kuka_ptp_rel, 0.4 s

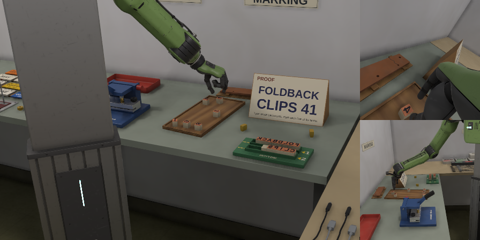R joints -4 41 77 -84 115, 336 -582 69, 10 -13 -99, -41 -91 8, 17, tips 15 25 124, 15 69 125, 6 43 74, -10 40 66. Torso joints 853. Base. Camera -1528 -20 813, 89 -19 -41, -24 -97 -6

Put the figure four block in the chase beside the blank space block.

PTP_REL {A1 15.83, A2 -3.89, A3 -18.28, A4 -7.75, A5 9.55}
